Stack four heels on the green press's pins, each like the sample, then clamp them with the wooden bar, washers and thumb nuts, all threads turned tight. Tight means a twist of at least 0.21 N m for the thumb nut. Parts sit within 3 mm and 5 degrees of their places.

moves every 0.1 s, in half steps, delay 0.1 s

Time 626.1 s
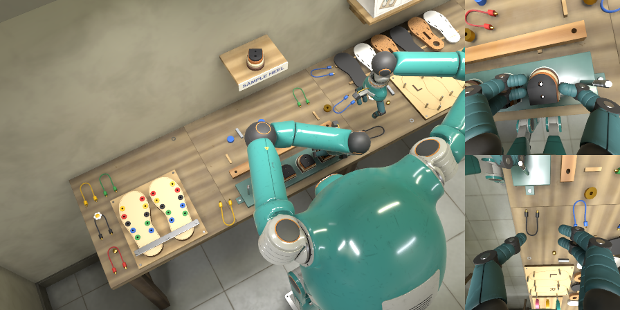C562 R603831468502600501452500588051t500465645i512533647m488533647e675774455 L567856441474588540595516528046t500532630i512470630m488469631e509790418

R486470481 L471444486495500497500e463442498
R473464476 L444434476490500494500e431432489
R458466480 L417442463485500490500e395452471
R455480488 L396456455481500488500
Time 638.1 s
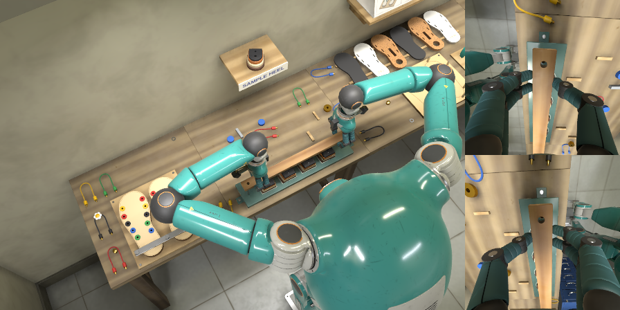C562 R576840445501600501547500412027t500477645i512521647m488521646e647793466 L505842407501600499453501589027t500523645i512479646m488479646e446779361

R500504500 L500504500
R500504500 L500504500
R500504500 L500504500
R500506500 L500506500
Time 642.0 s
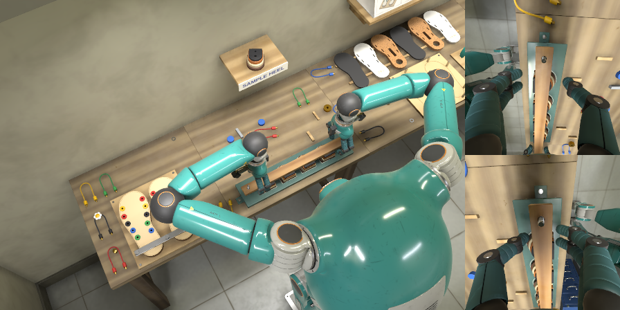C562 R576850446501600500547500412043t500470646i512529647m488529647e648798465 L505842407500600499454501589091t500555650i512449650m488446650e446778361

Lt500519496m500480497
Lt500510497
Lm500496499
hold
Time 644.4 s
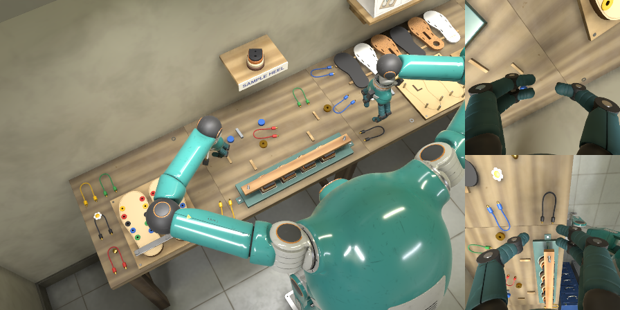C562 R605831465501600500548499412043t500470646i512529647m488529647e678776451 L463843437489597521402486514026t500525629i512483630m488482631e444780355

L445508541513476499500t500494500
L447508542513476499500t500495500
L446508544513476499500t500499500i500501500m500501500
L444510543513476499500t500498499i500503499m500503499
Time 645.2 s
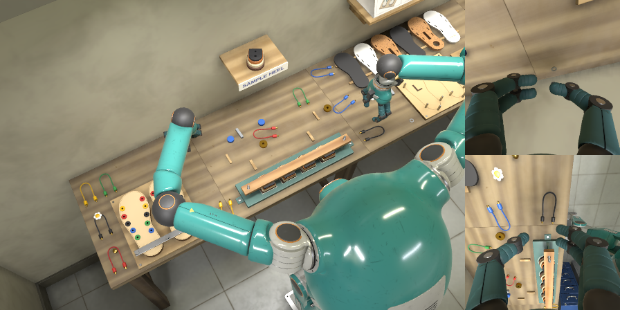C562 R605831465501600500548499412043t500470646i512529647m488529647e678776451 L439848456483593533403491476017t500518629i512484630m488483631e447786362

L451524540512476496500
L457530537510478495500
L466534531509480494500
L475534520508484495500
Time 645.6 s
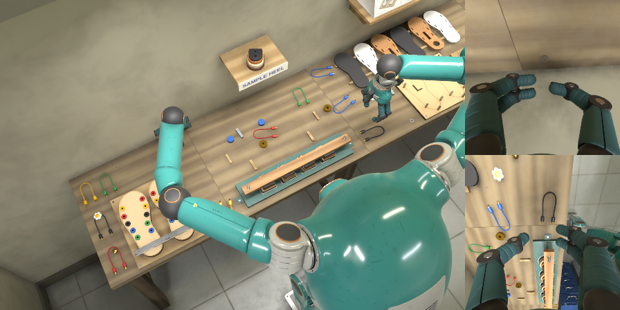C562 R605831465501600500548499412043t500470646i512529647m488529647e678776451 L430854465481591537408497460018t500518629i512483630m488483631e450791369

L486528510506490499500
L495520504503494499500
L499514502501496498500
L500510500
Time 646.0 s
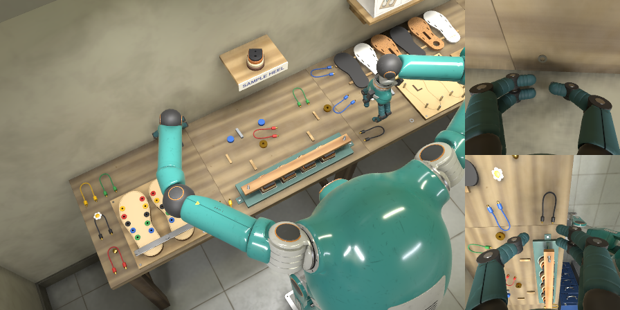C562 R605831465501600500548499412043t500470646i512529647m488529647e678776451 L428859466480590538411500454018t500518629i512483630m488483631e451794371

L500506500
hold
hold
hold
L500500500500498500500
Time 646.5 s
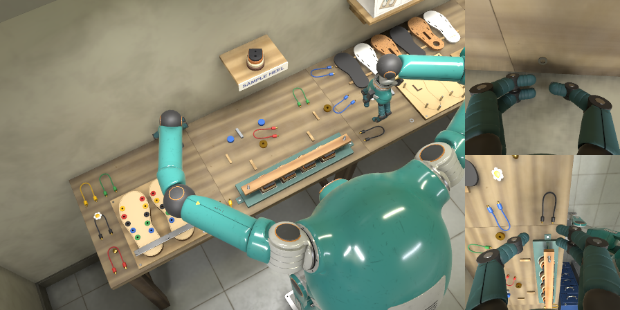C562 R605831465501600500548499412043t500470646i512529647m488529647e678776451 L428860466480590538411500454018t500518629i512483630m488483631e451795371

hold
hold
L493506496
L485512493
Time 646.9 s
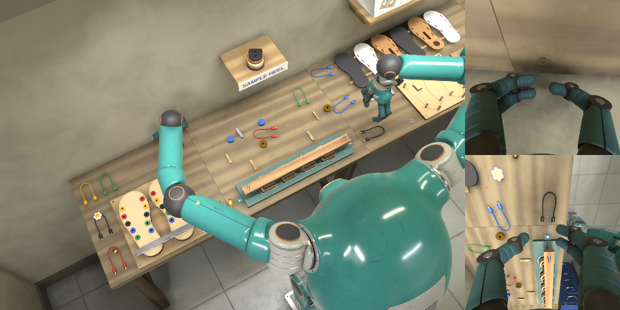C562 R605831465501600500548499412043t500470646i512529647m488529647e678776451 L427860466480590538411500454018t500518629i512483630m488483631e451795371

L484520492500502500500
L487526494
L492528497
L496526500
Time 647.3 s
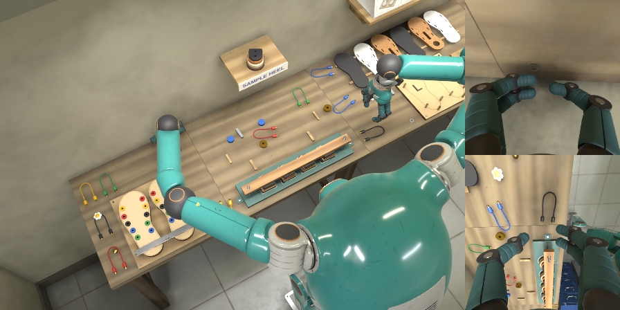C562 R605831465501600500548499412043t500470646i512529647m488529647e678776451 L424866465481590538411500454018t500518629i512483630m488483631e452797370

L498520499
L501512498
L503504495i500500501
L502504489
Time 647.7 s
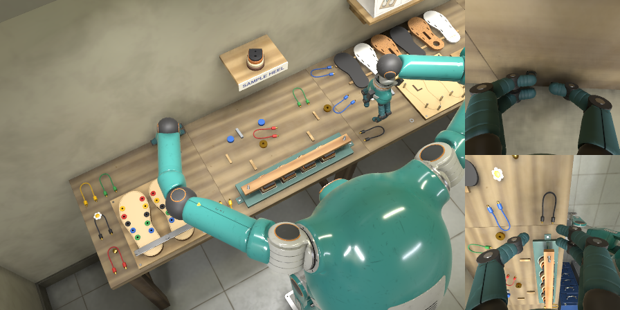C562 R605831465501600500548499412043t500470646i512529647m488529647e678776451 L425868464481590538411500454017t500518629i512484629m488483631e452799370

L504504479i500499502
L506504468
L507504459i500498502
L509504456
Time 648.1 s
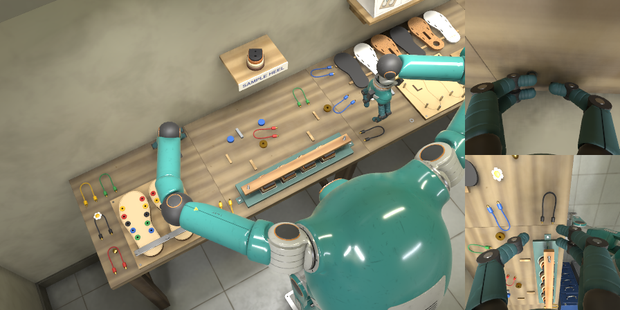C562 R605831465501600500548499412043t500470646i512529647m488529647e678776451 L426868458481590538411500454017t500518629i512484630m488483631e448798364

L508504458i500497502
L507504464
L505504474i500497502
L504504483
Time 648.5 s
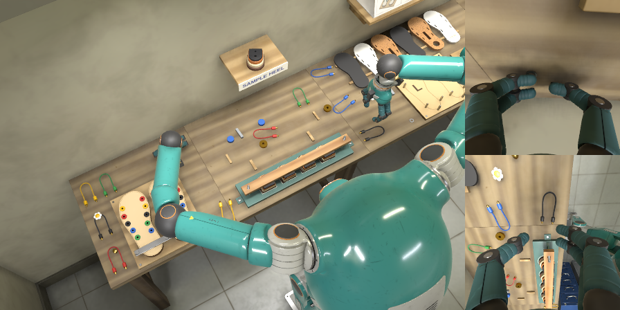C562 R605831465501600500548499412043t500470646i512529647m488529647e678776451 L427868451481590539411500454017t500518629i512483630m488483631e446796356

L501506491i500498503
hold
hold
L499494497i500497503
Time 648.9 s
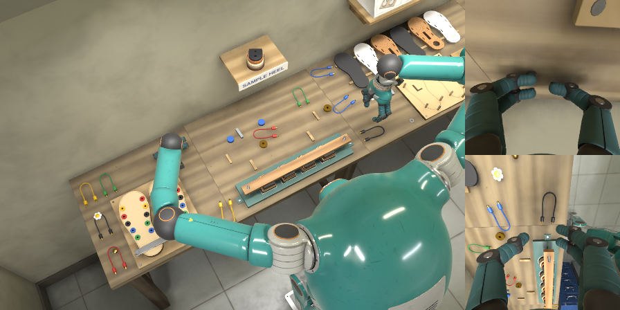C562 R605831465501600500548499412043t500470646i512529647m488529647e678776451 L428868450481590539411501454017t500518629i512484630m488483631e445796355

L499482497498498499500
L506462502490490489500
L515446503480478480500i500501499
L522454502465468473500i500502498
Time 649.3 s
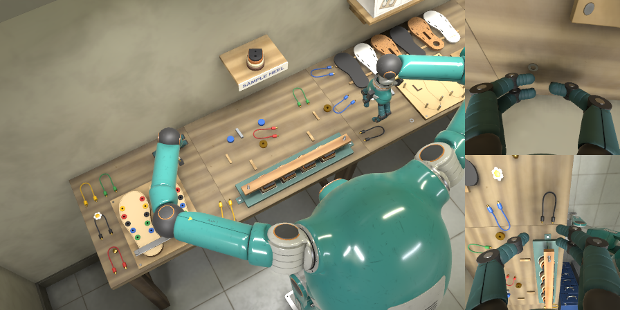C562 R605831465501600500548499412043t500470646i512529647m488529647e678776451 L429861450485594530415503447019t500518629i512481633m488483631e446792359

L522470500457464467500
L517484496462464473500
L510494495473468483500
L503504495487480491500
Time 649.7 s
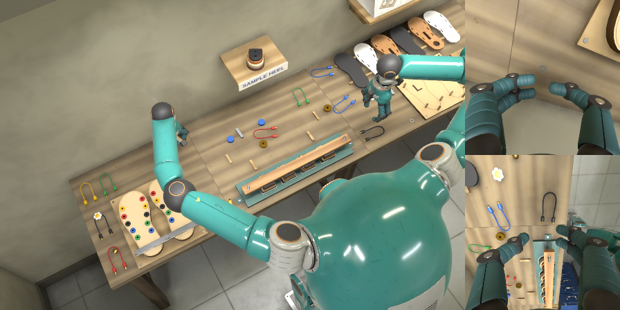C562 R605831465501600500548499412043t500470646i512529647m488529647e678776451 L433856448500600501433501426018t500518629i512483631m488483631e454791376

L499510497497492498500
L498510499
hold
hold
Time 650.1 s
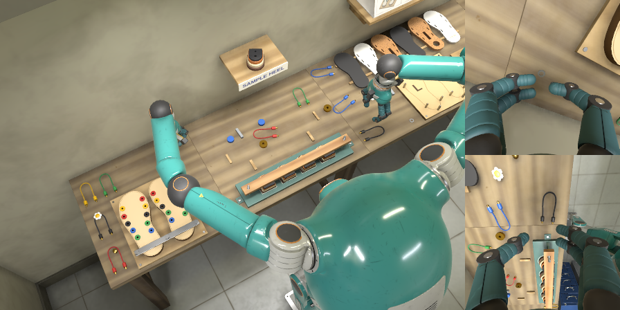C562 R605831465501600500548499412043t500470646i512529647m488529647e678776451 L433858448501600500436500423018t500518629i512483631m488483631e454791377

hold
hold
L499512502
L500524504
L500536504497500501500
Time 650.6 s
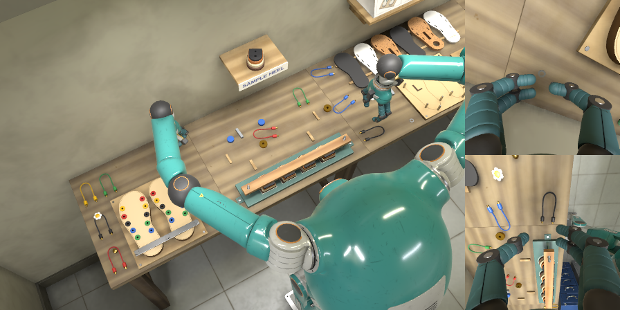C562 R605831465501600500548499412043t500470646i512529647m488529647e678776451 L433860448501600500435500424018t500518629i512483631m488483631e455793378

L499540502
L500540500
L500534500
L502524501
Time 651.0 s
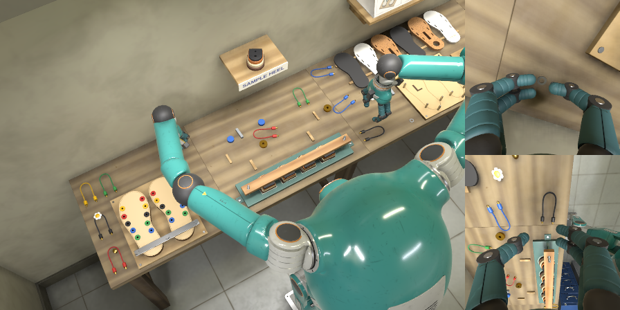C562 R605831465501600500548499412043t500470646i512529647m488529647e678776451 L433869449500600499435499424018t500518629i512483631m488483631e457797380

L499514502
hold
hold
Lt500497500i500504500m500504500
Lt500496500i500505500
